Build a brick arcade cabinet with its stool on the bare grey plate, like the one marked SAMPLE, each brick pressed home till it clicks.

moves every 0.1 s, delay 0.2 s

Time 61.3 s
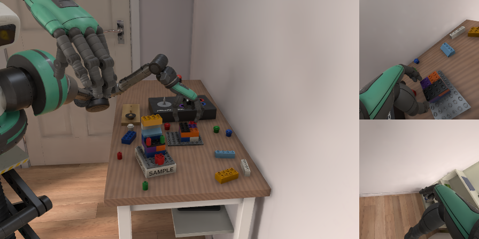C525 R465538366500600500584500446096t515488623i521606624m504606625r487607622l472604602e382532338 L514617501499600495400499495053t515486624i523420625m506415625r490460566l479461559e423612533

L507504516502509499500t500493499i500504499m500503499r500500499
L507504516502509499500t500499500i500501500m500502500r499500500
L506504515501509499500t500494500i500503500m500503500
L506504515501508499500t500502501i500499501m500500501r500500501
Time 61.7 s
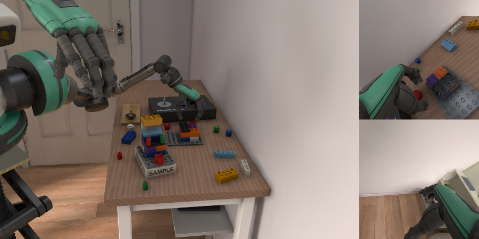C525 R465538366500600500584500446096t515488623i521606624m504606625r487607622l472604602e382533338 L517619508499600497400500508043t515482624i523425625m506423625r490460566l479461559e423612533

L506504514502508500500
L505503511501506500500m500499500
L503503509500503499500t500502500
L502502506500501499500
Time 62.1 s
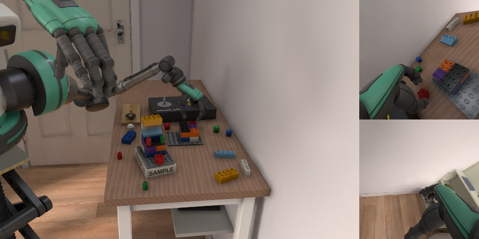C525 R465538366500600500584500446096t515488623i521606624m504606625r487607622l472604602e382533338 L519621515500600499402500521041t515481625i523425626m506424626r490460566l479461559e423612533

L501501504
hold
hold
hold
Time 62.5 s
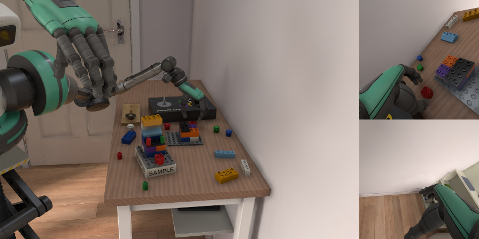C525 R465538366500600500584500446096t515488623i521606624m504606625r487607622l472604602e382533338 L520622517500600499403501524043t515483625i523424626m506424625r490460566l479461559e423612533

L500504500501500501500
L500508500
L500513500
L500515500t500497500i500504500m500503500
L500512500t500494500i500506500m500505500
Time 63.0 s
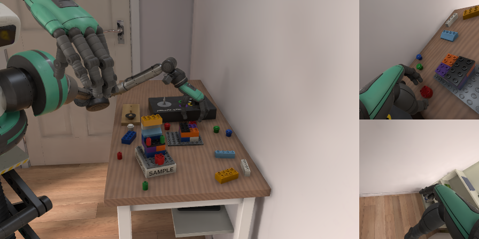C525 R465538366500600500584500446096t515488623i521606624m504606625r487607622l472604602e382533338 L521624518500600500403499524043t515483625i523424626m506424625r490460566l479461559e423612533

L500508500i500506500m500505500
Lt500495500i500507500m500505500
Lt500495500i500507500m500505500
Lt500495500i500507500m500505500
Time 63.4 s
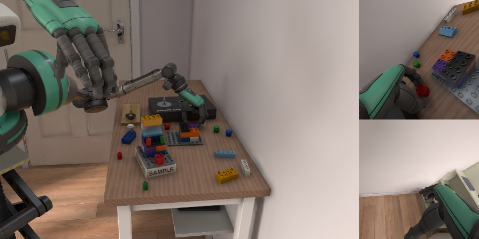C525 R465538366500600500584500446096t515488623i521606624m504606625r487607622l472604602e382533338 L521629517500600500403500524034t515478625i523430626m506428625r490460566l479461559e422614533

Lt500500499i500502499m500505500
Lt500500499i500501499m500505500
Lt501489498i499507498m500503499r500500499
Lt503471492i498515496m499509496r500500497l500500498
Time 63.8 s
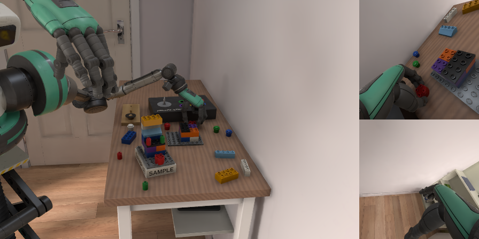C525 R465538366500600500584500446096t515488623i521606624m504606625r487607622l472604602e382533338 L521629518500600500403500524027t515477625i524435626m506434625r490460566l479461559e421614533

Lt504464487i498519494m499513493
Lt503467488r500500497l501500497
Lm500514494r500500497
L500499500i496519493r500500497l501499498
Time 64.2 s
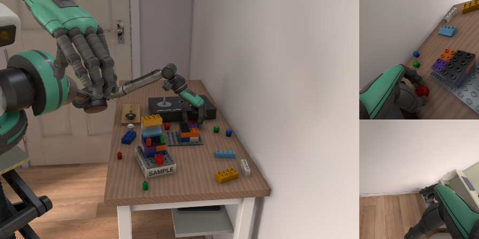C525 R465538366500600500584500446096t515488623i521606624m504606625r487607622l472604602e382533338 L521629518500600500403500524023t515474624i524436626m506435625r490460564l478461558e421614533

L499493500r500500497l501499498
L498485499500501500500
L496478495500506500500t506467488r500499497l500500498
L494474492500512500500
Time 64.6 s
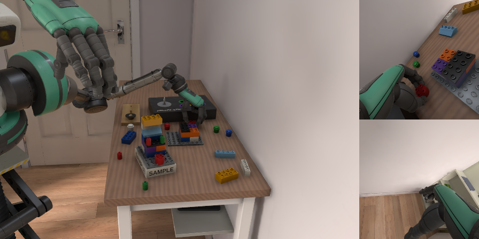C525 R465538366500600500584500446096t515488623i521606624m504606625r487607622l472604602e382533338 L521628518500600500403499524023t513474624i525437626m507435625r490460560l479460555e422613533

L492475490500516500500r500499498l500500498
L491481489500518500500
L490485489500519500500t506465486i496519493m499515493r499499498l500499499
L490488489499519500500t506466487m499514494l500499499
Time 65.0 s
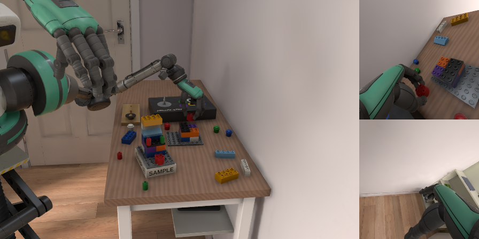C525 R465538366500600500584500446096t515488623i521606624m504606625r487607622l472604602e382533338 L518618515500600501407500538023t514474625i525436626m507435625r490459558l479460553e425610533

L490490489499518500500t506467487r500499499e503493502
L491492488500518500500r500499499l500499499
L490493488500518500500
L490494488499518500500
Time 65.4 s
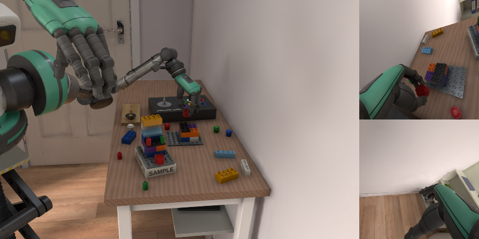C525 R465538366500600500584500446096t515488623i521606624m504606625r487607622l472604602e382533338 L514613510500600500422500562023t515474624i525436626m506435625r490458556l478459551e426608534

L490494489500519500500
L490495489500519501500
L490496488500518501500
L491497488499518500500
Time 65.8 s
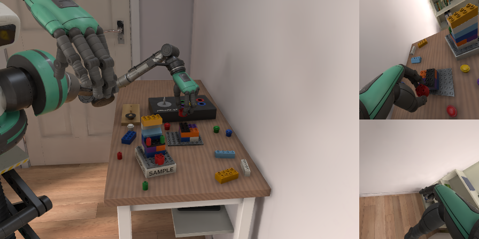C525 R465538366500600500584500446096t515488623i521606624m504606625r487607622l472604602e382532338 L510610505501600500442500581023t515474624i525436626m506435625r490457555l478458550e428606534

L490498488499518500500
L490500489500518500500
L490502489500519500500
L490505488500519501500
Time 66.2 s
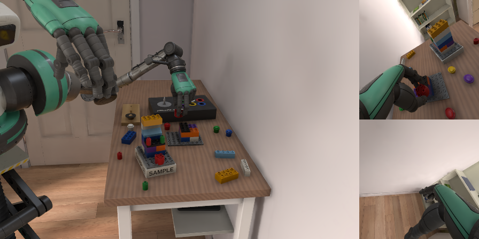C525 R465538366500600500584500446096t515488623i521606624m504606625r487607622l472604602e382532338 L506609500500600500466500594023t515474624i525436626m506435625r490457555l478458550e431604534

L491510488500518501500
L491515489499517500500
L492522492499516500500
L494528494500513500500e496503501
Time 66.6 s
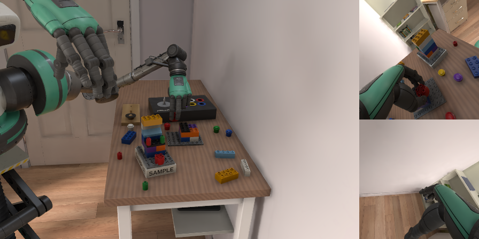C525 R465538366500600500584500446096t515488623i521606624m504606625r487607622l472604602e382532338 L502612495500600500493500600023t515474624i525436626m506435625r490457555l478458550e433602534

L497524496500508500500
L498516498t507467488i495520493
L499508500500501500500
hold
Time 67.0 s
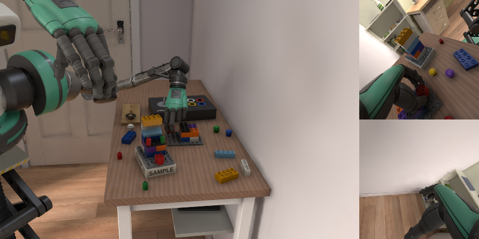C525 R465538366500600500584500446096t515488623i521606624m504606625r487607622l472604602e382533338 L499622492500600500512500599023t515474624i525436626m506435625r490457555l478458550e432604534

hold
Lt502467487m500512494
L501499499500501500500
L502502498501506502500
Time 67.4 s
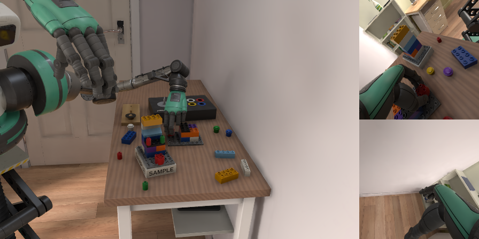C525 R465538366500600500584500446096t515488623i521606624m504606625r487607622l472604602e382533338 L499624492500600500513500599023t519474625i523435626m506436625r490457555l478458550e431605533

L503504498501511504500t500467487
L503505499501508503500
L501504500500503501500t501465486i497522492m499513494
L500503500t502464484i497523491m499515493
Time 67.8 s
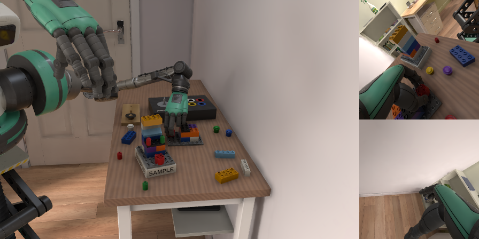C525 R465538366500600500584500446096t515488623i521606624m504606625r487607622l472604602e382533338 L500625491497600501521500598023t518474625i523435626m507436625r490457555l478458550e434601533

L499503500t502464485
L499505500
L500507500
L500509500t502462484i498524491
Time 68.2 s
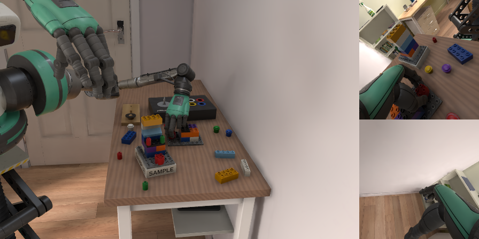C525 R465538366500600500584500446096t515488623i521606624m504606625r487607622l472604602e382533338 L500627491496600501524500597023t517474624i523435626m506436625r490457555l478458550e435600533

L500511500t502458480i497525489m499517492
Lt502456479i496526489m499518492
hold
Lt504456479i497525490m500518492
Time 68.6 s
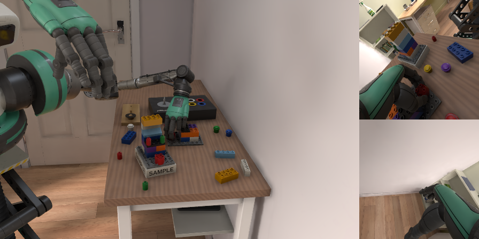C525 R464538366500600500584500446096t515488623i521606624m504606625r487607622l472604602e382532338 L500628491497600501524500597023t517474625i524436626m506436624r490457555l478458550e434601533

hold
Lt502466486i493518493m499514494
L499505501t499488497i495506498m499505498
L499502501t499500500i498498500m499500500
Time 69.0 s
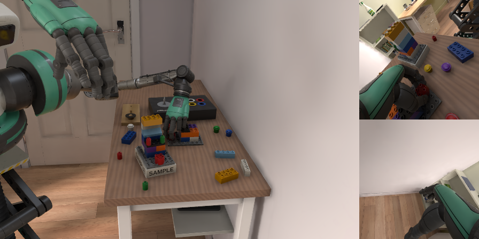C525 R464538366500600500584500446096t515488623i521606624m504606625r487607622l472604602e382533338 L500628491497600501523500597021t518474624i531439625m507436624r490457555l478458550e434601533

L500500500t500501500i499498500m500499500
L500499500t500501500i500498500m500498500
L500498501t500502500i500498500m500498500
L500497501t499504500i500493500m500494501r500501502l500501501
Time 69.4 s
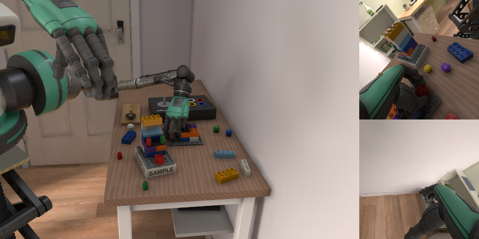C525 R465538366500600500584500446096t515488623i521606624m504606625r487607622l472604602e382533338 L500628491496600501524500597026t518476625i528436626m506435624r490457555l478458550e435601533

L499492501t498507500i498489500m500489501l501503503
L496486500t498500500i497496500m501495501r500500505l500501504
L488483499t498503500i497495500m501494500r500501504l501502504
L480485499t499507500i498492500m500491500r500501507l501501505e489503505
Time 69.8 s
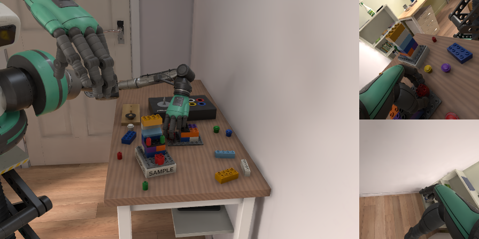C525 R465538366500600500584500446096t515488623i521606624m504606625r487607622l472604602e382533338 L500627491496600501524500597037t517480625i528428626m506428625r490458557l478459552e435601533

L471489499500500499500t499513500i498486500m500485500r500501505e480505508
L463494498t500516500i499484500m500483500r500501503l500499503e471508510
L454500497499501499500m500490500r500500502l500500502e462509511
L449505497499501499500r500500501e454506512
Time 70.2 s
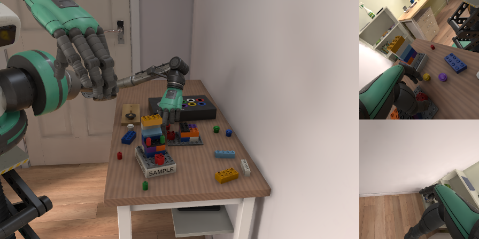C525 R465538366500600500584500446096t515488623i521606624m504606625r487607622l472604602e382533338 L492620491497600501524500597055t515488625i524418626m506416626r490459564l479461558e430603535

L450506497e451502511
L455505497499500500500e455498508
L467504498e466495506
L480503499e479497503
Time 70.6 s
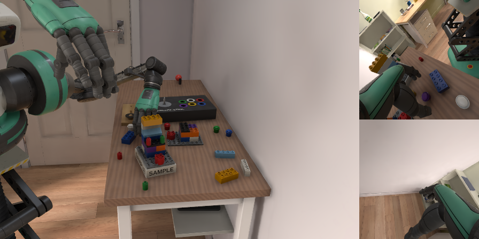C525 R465538366500600500584500446096t515488623i521606624m504606625r487607622l472604602e382532338 L472621490499600501524500597077t515499625i524407626m506406626r490460566l479461560e411605540

L491502500500501500500
hold
L500500500
hold
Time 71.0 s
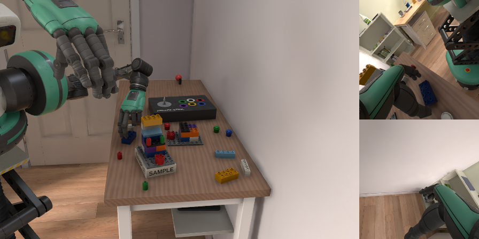C525 R465538366500600500584500446096t515488623i521606624m504606625r487607622l472604602e382533338 L462623489500600500525500597077t515499625i524407626m506406626r490460566l479461560e401605541

hold
L500504500500499500500
L499508500
L499512500
L500514500t500498500i500501500m500503500
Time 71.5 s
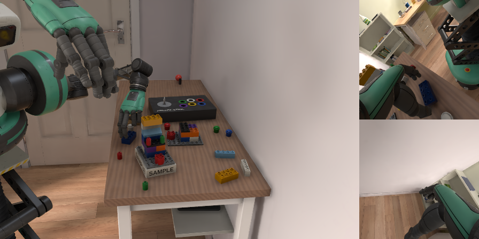C525 R465538366500600500584500446096t515488623i521606624m504606625r487607622l472604602e382533338 L462623489500600500525500597077t515499625i524407626m506406626r490460566l479461560e401605541

L500512500t500496500i500503500m500505500
L500508500
Lt500496500i500503500m500505500
L500501500t500496500i500503500m500505500
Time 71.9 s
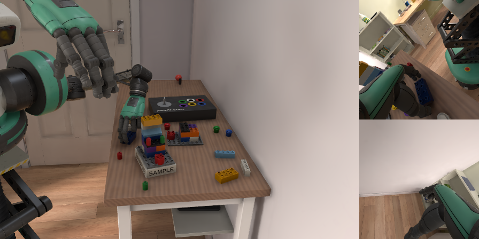C525 R465538366500600500584500446096t515488623i521606624m504606625r487607622l472604602e382533338 L462629489500600500524500597074t515498625i524408626m506409626r490460566l479461560e399606540

Li500503500m500505500
Lt500497500i500503500m500505500
Lt500496500i500503500m500505500
Lt500501500i500503500m500500499
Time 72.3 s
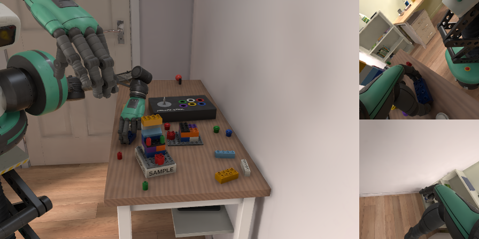C525 R465538366500600500584500446096t515488623i521606624m504606625r487607622l472604602e382533338 L462630489500600500524500597064t515493625i524412626m506415626r490460566l479461560e398606540

Li500504500m500499500
Li500504500
Li500504500
Lt500492500i500502500m500504499
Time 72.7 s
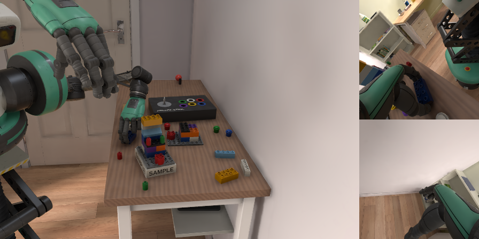C525 R465538366500600500584500446096t515488623i521606624m504606625r487607622l472604602e382533338 L462630489500600500524500597063t515494625i524417626m506416625r490460566l479461560e398606540

Lt501473497i499510499m500513497r500500498l500499498
Lt503457491i498519497m499520495r500500497l501500497
Lt503455488i498523496m499522494r500500497l501500497
Lt504454487i498525495m499524494r500500497l501499497
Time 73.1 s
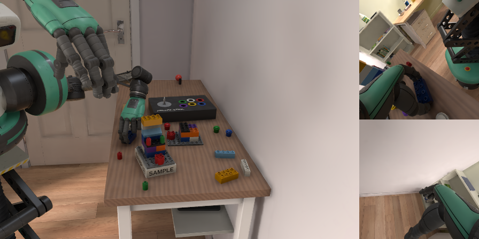C525 R465538366500600500584500446096t515488623i521606624m504606625r487607622l472604602e382533338 L462630489500600500524500597058t515491625i524418626m506418625r490460565l479461558e398606540

Lr500500497l501500498
Lr500500497l500500498
Lm500524493r500500497l500500498
hold
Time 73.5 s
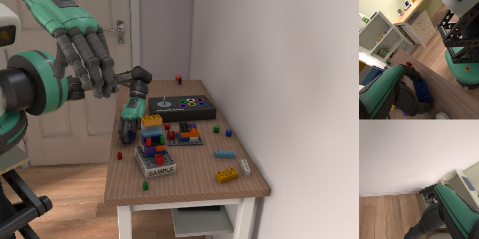C525 R465538366500600500584500446096t515488623i521606624m504606625r487607622l472604602e382533338 L462630489500600500524500597057t516490625i524418626m506418625r490460561l479460555e398606540

Lt503454486r500499498l500499498
L500499500
L501493500
L503486500500499500500r499499498l500499499
L509480501500498501500
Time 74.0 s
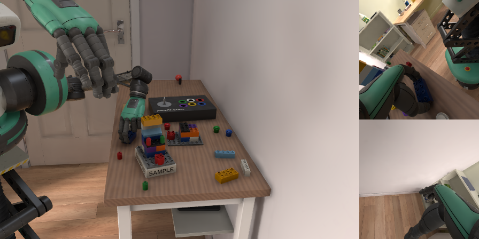C525 R465538366500600500584500446096t515488623i521606624m504606625r487607622l472604602e382533338 L462629489500600500524500597057t515490625i524418626m506418625r490459558l479460552e398606540

L518477502500497501500
L529477502500495500500r500498499
L539479503500493499500e532482503
L545482504500492500500
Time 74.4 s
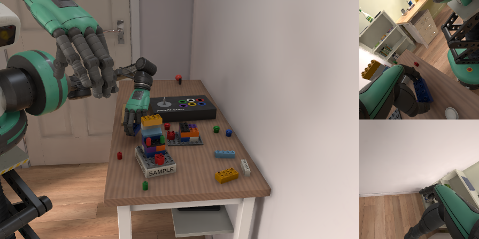C525 R465538366500600500584500446096t515488623i521606624m504606625r487607622l472604602e382533338 L468621490499600500521500598057t515490625i524418626m506418625r490458556l478459551e404604541

L548485505500491500500
L550487505500490499500
L550487505500490499500
L550487504501490499500
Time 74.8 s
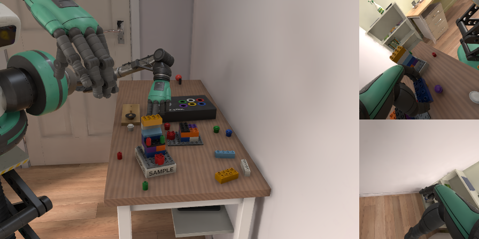C525 R465538366500600500584500446096t515488623i521606624m504606625r487607622l472604602e382533338 L487614491499600499509501600057t515490625i524418626m506418625r490457556l478459551e419596541

L550489504501491499500
L544494504500492499500
L537500504500493499500
L527507503501494499500
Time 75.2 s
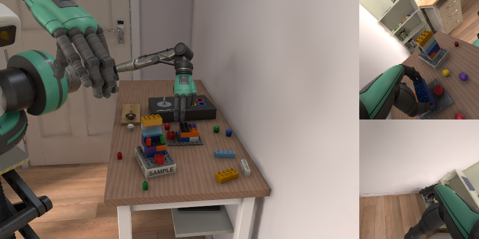C525 R465538366500600500584500446096t515488623i521606624m504606625r487607622l472604602e382533338 L508609493499600500495500600057t515490624i524418626m506418625r490457556l478459551e433586538

L519513502501496499500
L511515502
L504513501
L501507500
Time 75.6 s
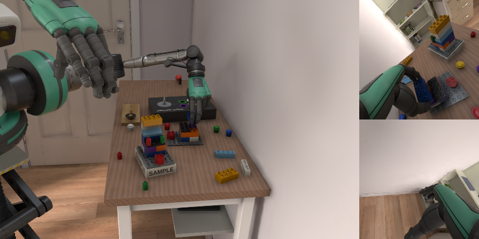C525 R465538366500600500584500446096t515488623i521606624m504606625r487607622l472604602e382533338 L519612494499600500488500599057t515490624i524418626m506418625r490457556l478459551e440580535

hold
hold
hold
L499503498
L498507496500501500500
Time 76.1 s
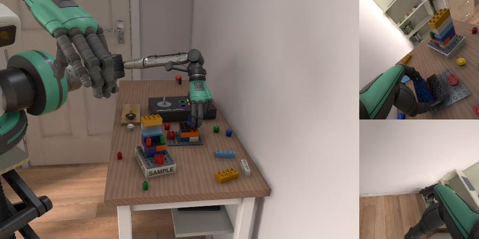C525 R465538366500600500584500446096t515488623i521606624m504606625r487607622l472604602e382533338 L520615494500600500488500599057t515490624i524418626m506418625r490457556l478459551e441580535

L498507497
L499504499
L500503500
L500504500
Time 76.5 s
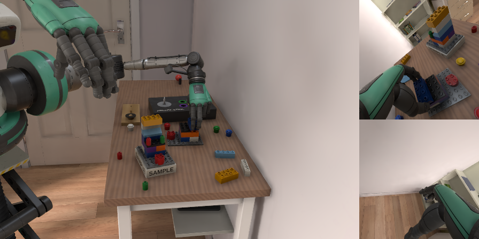C525 R465538366500600500584500446096t515488623i521606624m504606625r487607622l472604602e382533338 L519617493500600500488500599057t515490624i524418626m506418625r490457556l478459551e440580535

L500505500
L499507501
L500510501
L500512501
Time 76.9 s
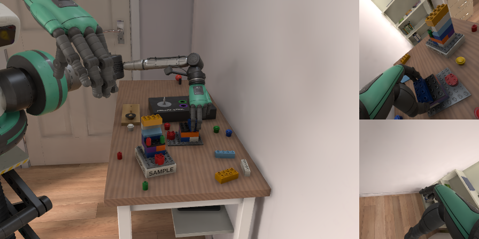C525 R464538366500600500584500446096t515488623i521606624m504606625r487607622l472604602e382533338 L519618493500600500488500599057t515490624i524419626m506418625r490457556l478459551e440580535

L500515501
L500517502
L500515502
hold
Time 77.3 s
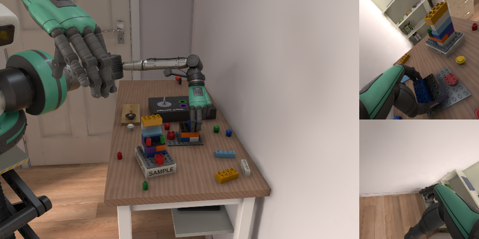C525 R464538366500600500584500446096t515488623i521606624m504606625r487607622l472604602e382533338 L519619493501600500488500599057t515491624i524420625m506419625r490457556l478459551e440581535

hold
L500510502t503463492i499517497m500517496
L500505502t501487499i500506499m500506499
L500502502t500501500i500499500m500499500
L500500502t500501500i500499500
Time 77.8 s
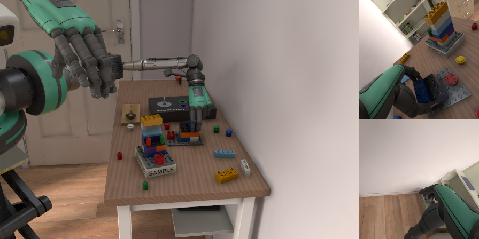C525 R464538366500600500584500446096t515488623i521606624m504606625r487607622l472604602e382533338 L519619493501600500488500599057t515492624i524420625m506419624r490457556l478459551e440581535

L499499502t500501500i500499500m500499500
L499497502t500502500i500498500m500499500
L499492501t500505499i500495500m500495500r500501501l500501501
L499483500t500495501i500503501m500502501r500503510l501502508
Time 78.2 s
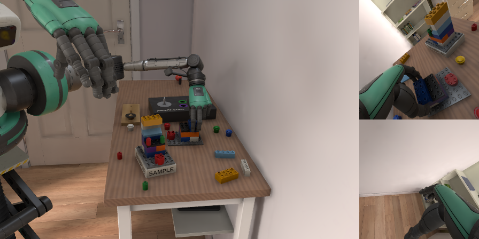C525 R465538366500600500584500446096t515488623i521606624m504606625r487607622l472604602e382533338 L519619493500600500488500599062t515495624i524417625m506417625r490457556l478459551e440581535

L496469498500501500500t500487501i500511501m500509501l501502508
L492457495i500512500m500512501r500501507
L486454492500501500500t500491500i500512500m500512500
L480456488500502501500t500491500m500506500e500494502
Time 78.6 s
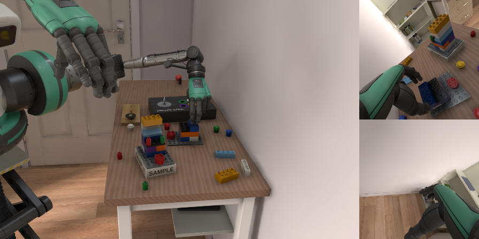C525 R465538366500600500584500446096t515488623i521606624m504606625r487607622l472604602e382533338 L518609493500600500489500599051t515488625i524423626m506421626r490460565l479461559e441580535

L473461484500503501500t500494500i500502500e496497503
L467467480500503501500t501484496i499510497m500509497r500500499l500500499
L461474477500503500500t500499500i500501500m500502500r500500501l500500501
L456480475500503500500t500498500i500501500m500501500r500500501l500500501
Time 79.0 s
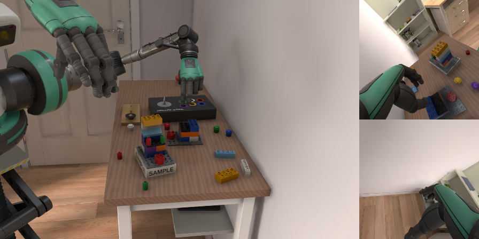C525 R465538366500600500584500446096t515488623i521606624m504606625r487607622l472604602e382532338 L509591487500600500492500600032t515478625i524431626m506430625r490460566l479461559e440578535

L454487473500503501500t501487497i499505499m500506498r500500498l500500499
L453493472499504501500t500500501i500498500m500499500r500500499l501500500
L453500472499504501500m500497501r500500501
L453506473499503501500t499508502r500500501l500500501e487512505
